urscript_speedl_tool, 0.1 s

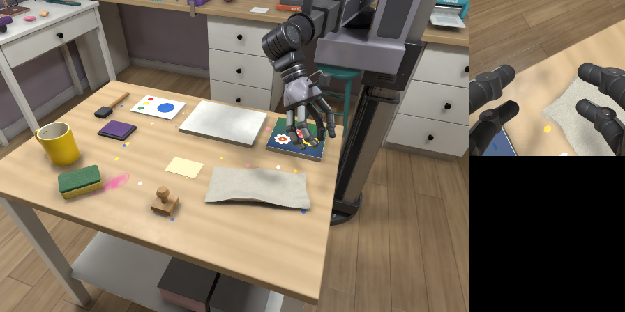R 206 454 586, 37 74 -56, -75 -12 -65, 53, tips 18 -34 147, 18 35 147, -18 35 147, -18 -35 147. Camera 1340, 1 66 75, 100 -1 0

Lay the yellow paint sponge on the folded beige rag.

speedl(in_tool([0.037, 0.005, -0.043, 0.04, -0.20, 0.00]), a=5)
rq_move(148)
set_thumb([0.000, 0.000, 0.000])
set_index([0.000, 0.000, 0.000])
set_middle([0.000, 0.000, 0.000])
set_ring([0.000, 0.000, 0.000])
